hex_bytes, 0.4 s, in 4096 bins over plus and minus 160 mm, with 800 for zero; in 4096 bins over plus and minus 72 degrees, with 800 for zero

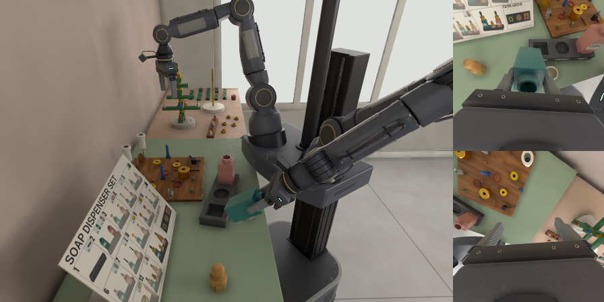R -243 365 1124, 0 100 0, -54 0 84, 110. L 82 525 610, -65 72 24, 34 0 94, 56. Base. Camera 672, 0 50 86, 100 0 0

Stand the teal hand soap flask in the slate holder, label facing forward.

80080880380080080000092686F88B81F6EA7E2962800800800
